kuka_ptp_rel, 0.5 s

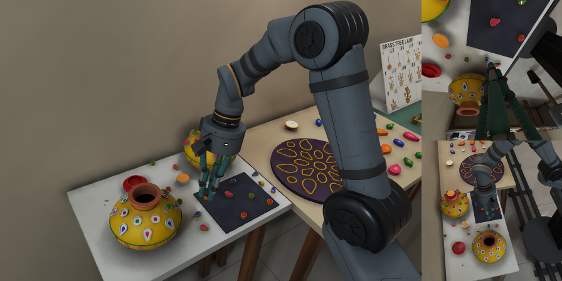R joints 29 -33 26 112 2 53 7, 520 2 846, -5 20 -98, -50 -86 -15, 15. Torso joints 666. Base. Camera 69 353 1426, 64 -49 -59, -56 -82 7

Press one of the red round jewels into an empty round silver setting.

PTP_REL {A1 -1.67, A2 3.16, A3 -0.45, A4 -3.91, A5 8.92, A6 6.87, A7 8.14}
GRIP(0.3)
